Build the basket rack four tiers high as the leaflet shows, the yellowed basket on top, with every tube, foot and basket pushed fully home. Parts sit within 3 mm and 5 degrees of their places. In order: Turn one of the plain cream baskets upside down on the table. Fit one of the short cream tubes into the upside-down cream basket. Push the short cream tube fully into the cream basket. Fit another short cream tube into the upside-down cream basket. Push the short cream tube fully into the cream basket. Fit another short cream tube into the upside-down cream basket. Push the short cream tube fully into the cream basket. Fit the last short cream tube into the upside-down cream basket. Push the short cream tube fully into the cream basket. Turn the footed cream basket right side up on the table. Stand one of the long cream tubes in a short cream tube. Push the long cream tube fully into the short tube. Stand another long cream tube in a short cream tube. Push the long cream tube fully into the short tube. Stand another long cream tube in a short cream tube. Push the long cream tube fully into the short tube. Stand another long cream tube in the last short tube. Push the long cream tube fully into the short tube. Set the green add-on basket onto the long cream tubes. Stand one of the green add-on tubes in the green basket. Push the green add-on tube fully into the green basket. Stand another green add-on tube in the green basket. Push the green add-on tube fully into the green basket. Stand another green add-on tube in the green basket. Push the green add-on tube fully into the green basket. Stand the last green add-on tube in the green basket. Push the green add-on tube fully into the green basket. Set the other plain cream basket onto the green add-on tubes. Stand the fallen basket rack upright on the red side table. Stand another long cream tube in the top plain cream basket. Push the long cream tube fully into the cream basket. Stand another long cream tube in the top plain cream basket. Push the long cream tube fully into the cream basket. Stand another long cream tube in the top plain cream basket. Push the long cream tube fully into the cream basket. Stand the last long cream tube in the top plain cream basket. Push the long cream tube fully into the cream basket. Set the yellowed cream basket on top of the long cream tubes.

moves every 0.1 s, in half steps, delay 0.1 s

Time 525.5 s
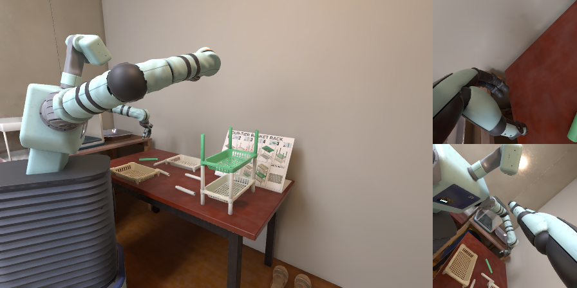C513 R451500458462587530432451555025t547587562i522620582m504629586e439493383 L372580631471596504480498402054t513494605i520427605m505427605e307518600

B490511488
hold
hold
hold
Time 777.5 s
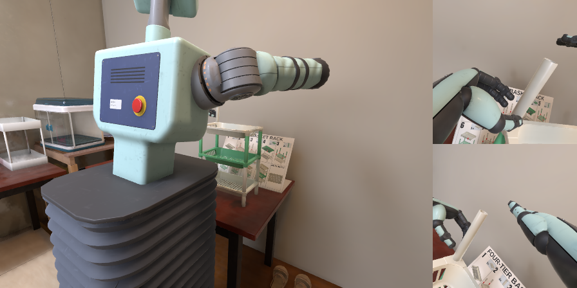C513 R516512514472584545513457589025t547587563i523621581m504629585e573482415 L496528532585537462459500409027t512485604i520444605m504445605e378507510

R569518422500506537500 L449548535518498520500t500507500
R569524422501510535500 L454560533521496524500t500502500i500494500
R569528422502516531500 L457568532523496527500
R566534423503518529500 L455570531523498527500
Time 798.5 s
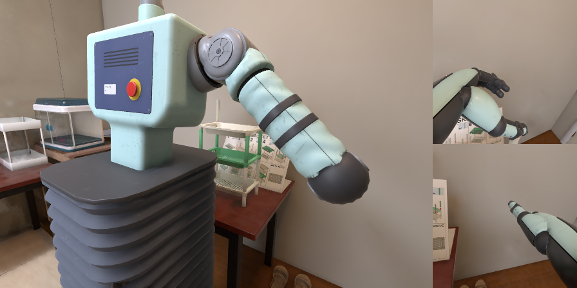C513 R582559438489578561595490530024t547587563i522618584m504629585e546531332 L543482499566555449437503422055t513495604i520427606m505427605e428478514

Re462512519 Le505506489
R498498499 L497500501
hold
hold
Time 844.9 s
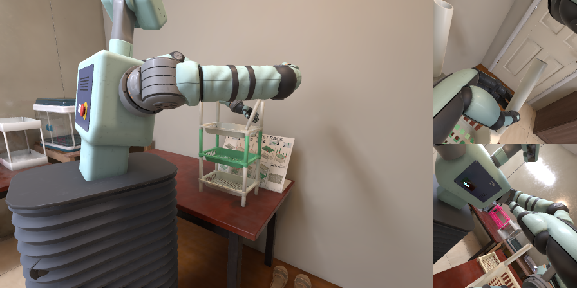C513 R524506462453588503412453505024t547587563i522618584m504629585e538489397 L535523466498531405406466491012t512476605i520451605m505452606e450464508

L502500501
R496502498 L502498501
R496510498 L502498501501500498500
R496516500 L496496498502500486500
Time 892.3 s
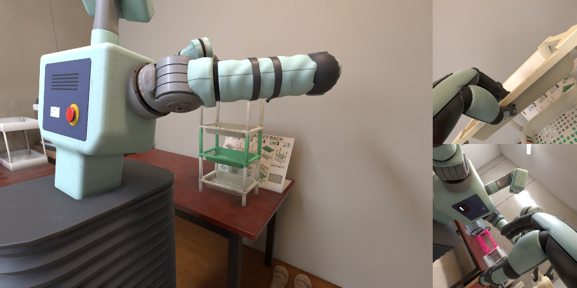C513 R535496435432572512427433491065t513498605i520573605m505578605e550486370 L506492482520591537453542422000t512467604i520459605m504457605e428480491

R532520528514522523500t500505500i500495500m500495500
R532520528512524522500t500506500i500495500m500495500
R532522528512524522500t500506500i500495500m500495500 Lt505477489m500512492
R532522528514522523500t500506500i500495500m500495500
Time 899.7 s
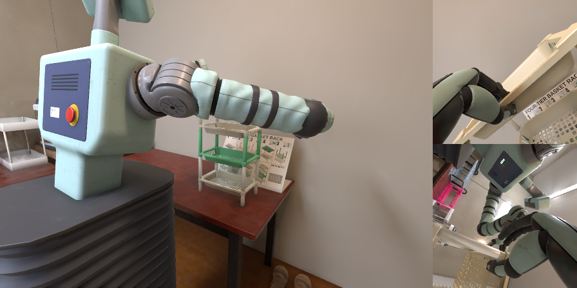C513 R541514456442507581422468447035t513516604i520563605m506563606e548511373 L505502483528582549463557426000t513466604i519459605m505456605e427487493

R473500497523502477500
R474500500522502479500
R476502505518502482500
R476500510514502486500
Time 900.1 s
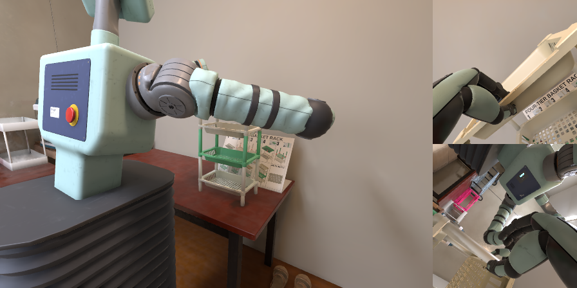C513 R536515456445501583417491445035t513516604i520563605m506563606e549511368 L505502483528582549463557426000t513466604i519459605m505456605e427487493

R479498513508500490500
R480498518504500495500
R480498522
R483496521501500498500
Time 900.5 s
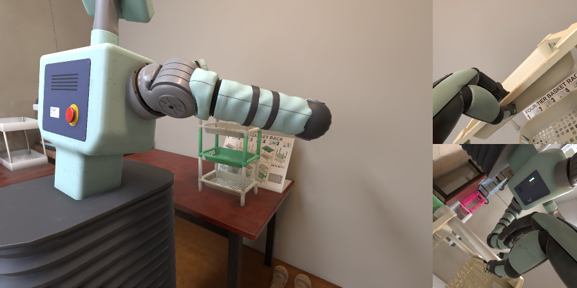C513 R532515460445500583417499445035t513516604i520563605m506563606e548511369 L505502483528582549463557426000t513466604i519459605m505456605e427487493

R483496519
R486496514
R490496509
hold
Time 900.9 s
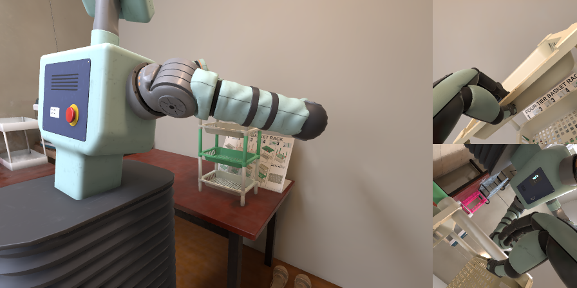C513 R529515464445500583417500445035t513516604i520563605m506563606e548512372 L505502483528582549463557426000t513466604i519459605m505456605e427487493

R497498501
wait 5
R496496500
hold
R496496500
hold
hold
R497496503t500502500i500498500m500496499
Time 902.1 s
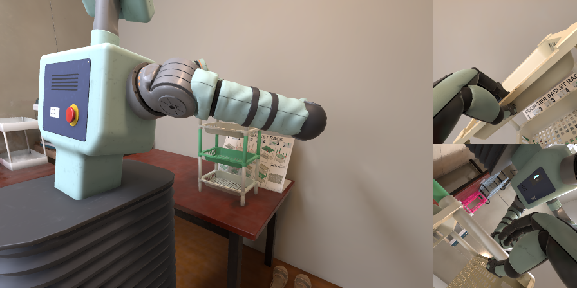C513 R529515464445500583417500445035t513516604i520563605m506563606e548512373 L505502483528582549463557426000t513466604i519459605m505456605e427487493

R496496505t500504500i500495500m500494499
Rt500504500
Rt500504500i500496500m500495500
Rt500503500i500496500m500496500
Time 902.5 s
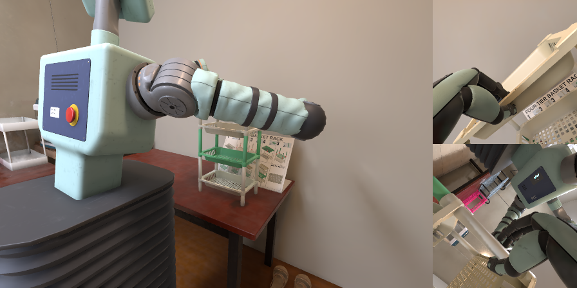C513 R529515465445500583417500445027t513519604i520559605m506558605e548512373 L505502483528582549463557426000t513466604i519459605m505456605e427487493

Rt500503500i500496500m500496500
Rt500504500i500496500m500496500
Rt500504500i500496500m500496500
Rt500504500i500496500m500496500 Li496516491m499513491
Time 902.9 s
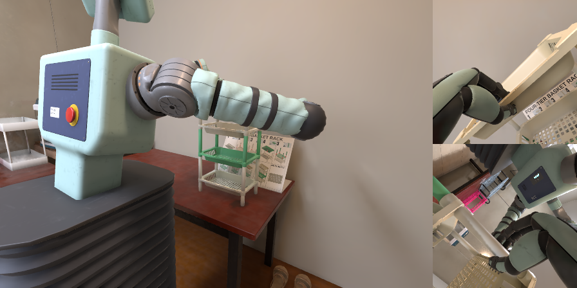C513 R529515465445500583417500445019t513522604i520555605m506553605e548512373 L505502483528582549463557426000t513466604i519459605m505456605e427487493

Rt500499500i500496500m500495500
Ri500495500m499500500
Ri500495500m500501500
Rt500502500i500499500m500499500
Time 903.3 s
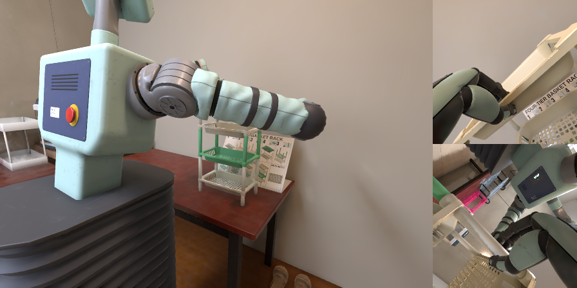C513 R529515465445500583417500445015t513522605i520550606m505550605e548512373 L505502483528582549463557426000t513466604i519458605m505456604e427487493

Rt501509498i499497498m500495498
Rt501517495i498494497m499492496
R497496497t502520494i498491497m499491496
R500496496
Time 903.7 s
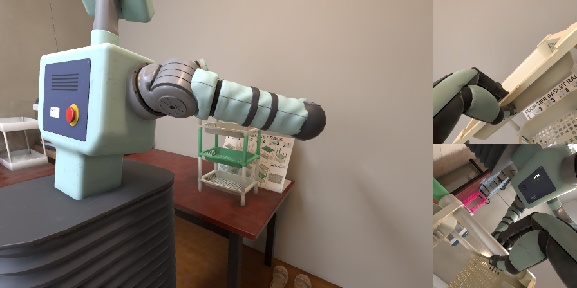C513 R529515465445500583417500445012t513524604i520549605m505549605e548512373 L505503483528582549463557426000t513466604i519458605m504456604e427487493

R500496494 L496498498502500501500
Ri499491496m500491496
R500496494
R501498492
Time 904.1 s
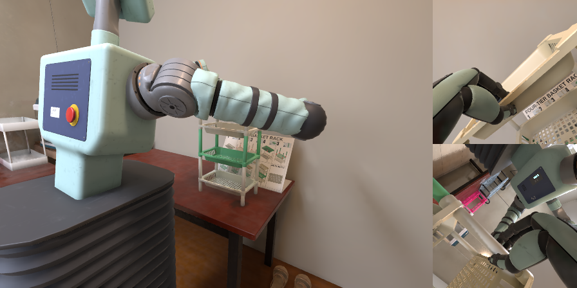C513 R529515464445500583417500445012t513525604i520549605m505549605e548512373 L505503483528582550463557427000t513466604i519459605m504456604e428487493

R501498492
L495500502502498501500
hold
L495498502
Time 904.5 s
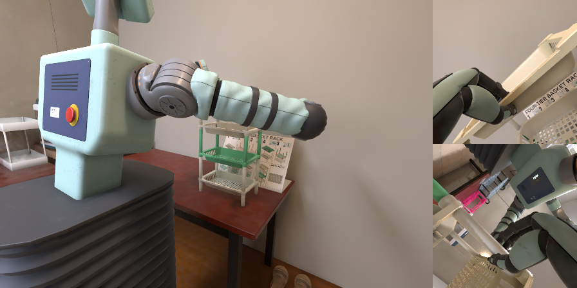C513 R530515464445500583417500445012t513525604i521549605m506550605e548512372 L505503483527582550463557427000t513466604i519459605m505456604e428487492

Lt504477489i497515492
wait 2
L495502502
L495504502
R501498498 L495506502
R498498499 L495508502
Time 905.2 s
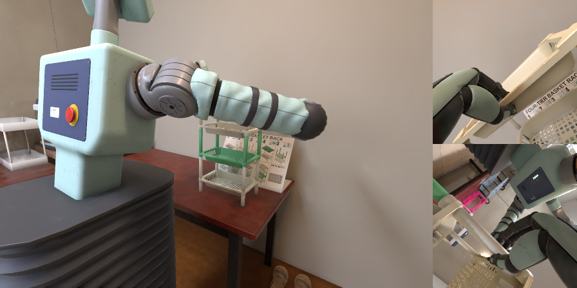C513 R529515464445500583417500445012t513525604i521550605m506550605e548512372 L505503483527582550463557427000t513466603i519458605m505456604e428488492

R497498501
R497498503 Lt504479490
hold
hold
Rt501513496i498493498m499493497 L497502503t503484493i498513494m500511493
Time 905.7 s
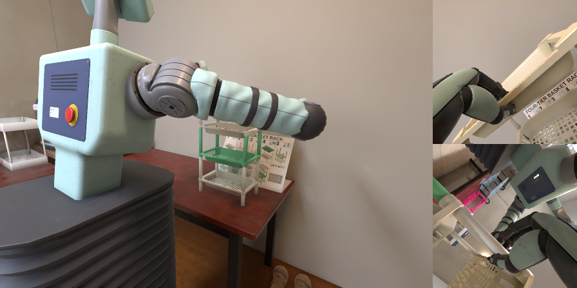C513 R529515464445500583417500445011t513525604i521549605m506549605e548512373 L505503483527582551463558427000t512465603i519458605m505455605e428488493

Rt500504499i499498499m500497499 Lt501495498i499504498m500504498
Rt500499500i500501500m500501500 L497502503t500501500i501500500m500499500
Rt500499500m500501500 L495500502t501501500i502499500
Rt500499500i501502500m500502500 Lt500502500i501499500m500499500
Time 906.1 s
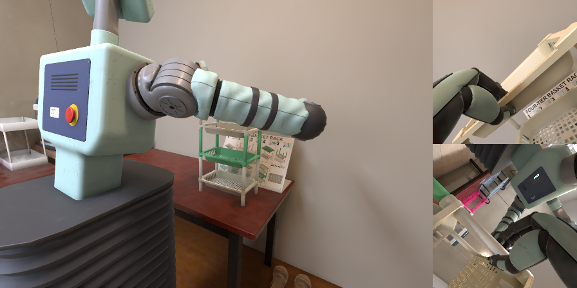C513 R529515464445500583417500445014t512523605i520551605m506550606e548512373 L505504483527582551463557427000t512466603i518456605m504453605e428488493

Rt501498500i500502500m500502500 Lt500502500i500498500m500498500
Rt501495500i500507500m500507500 Lt500506500i500493500m500494500
Rt500490500i500512500m500512500 Lt500514501i501488500m500489500
Rt500493500i500510500 Lt501517501i501486500m501485500
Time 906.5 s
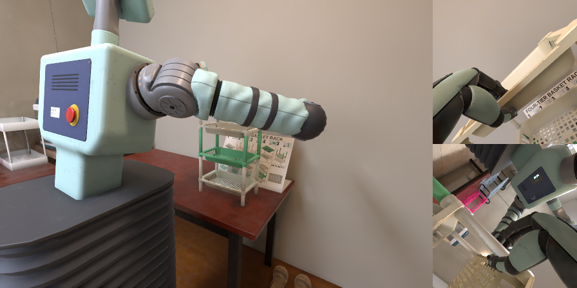C513 R529515464445500583417500445023t513520605i521555605m506555606e548512373 L505504483527582551463557427008t512471603i518452605m504449605e428488493

R500496494 Lt501516501i501483500m501485500
R520496463i499502500 Li501488500
R537498437 Lt500505500
R526496452
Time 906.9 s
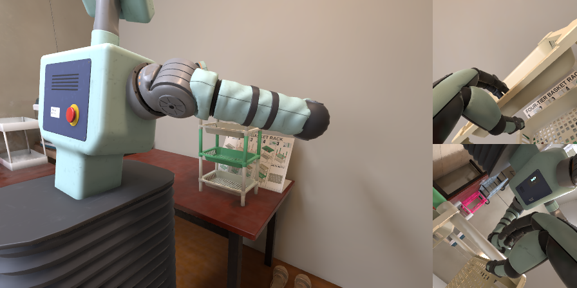C513 R533515459445500584416500445036t513514605i520563605m506564606e548512370 L505504483527582551463557427042t513488605i520434605m505433605e428488493

R508496482 L496490498
L494456500
L493426497
R496496500 L493444495
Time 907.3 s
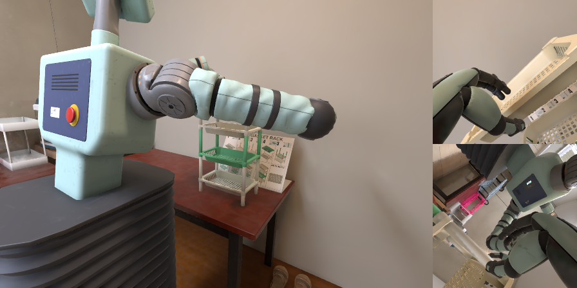C513 R536515455445500584416500445037t513514605i520564605m506564606e549510366 L505498483527582551463557427044t513489604i520433605m505432605e428486492

L495478496
hold
hold
hold
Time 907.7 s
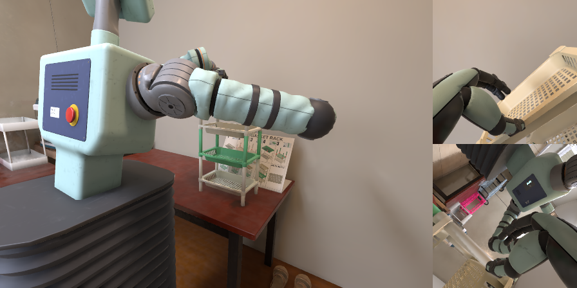C513 R536515455445500583417500445037t513514605i520564605m506564606e549510366 L505493483527582551463557427044t513489604i520433605m505432605e428482492

hold
R488476502503506503500t500506500i500495500m500494500 L491496505496506505500t500494500i500505500m500505500
R482452506506514507500 L488494512490512509500
R476430512509522510500t500506500i500495500m500494500 L483492519486518512500i500505500m500505500
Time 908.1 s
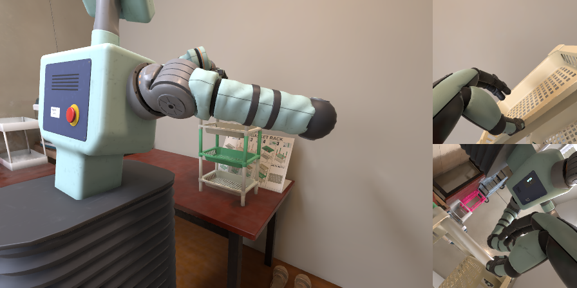C513 R535512456448498585415499448031t513517605i520561605m506561606e549510365 L504493484526584548459554427039t513487605i520435605m505435605e427482493

R473414517509528515500t500505500i500495500m500494500e499484467 L481490525485522515500t500496500i500505500m500505500
R476408521509532519500t500504500i500495500m500494500e499484471 L482490527484524517500t500496500i500505500m500505500
R483408521509532521500t500504500i500495500m500494500e498488478 L484492528482524518500t500496500i500506500m500505500
R490416520505530524500t500504500i500495500m500494499 L483492530482524518500t500496500i500506500m500505500
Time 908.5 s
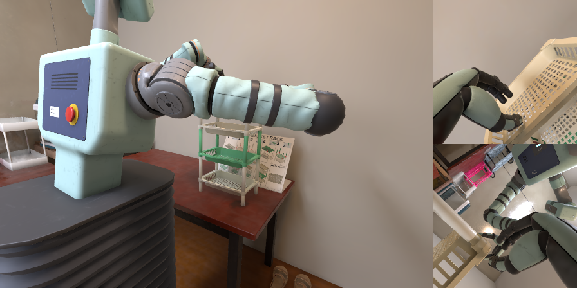C513 R531494460468487594406491467019t513523605i520555605m506553606e548507358 L501492489522592533441540430028t513481605i520441605m505441605e420483498

R494418519503528525500t500504500i500495500m500494499 L483490530483524519500t500496500i500506500m500505500
R499424519501526529500t500505500i500495500m500494500 L483492530484526517500t500496500i500506500m500505500
R501428518499526528500t500505500i500495500m500495500 L482492527482526517500t500495500i500506500m500505500
R504434517497524529500t500505500i500495500m500495500 L482492527482524518500t500495500i500506500m500505500
